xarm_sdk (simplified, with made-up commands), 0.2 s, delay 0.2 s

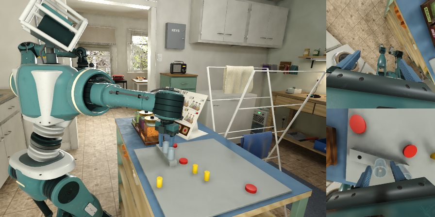R 303 -403 64, 0 0 -100, -17 -98 0, 52. L 352 221 288, 0 0 -100, 0 -100 0, 110. Base. Camera -436 -784 469, 85 46 -25, 49 -87 3
right.set_servo_cartesian([302.5, -402.7, 63.7, 180.0, 0.0, -9.9])
right.set_gripper_position(406)
left.set_servo_cartesian([352.2, 221.3, 287.7, 180.0, 0.0, 0.0])
left.set_gripper_position(850)
base.move(0.0, 0.0, 0.0)

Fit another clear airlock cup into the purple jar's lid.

right.set_gripper_position(96)
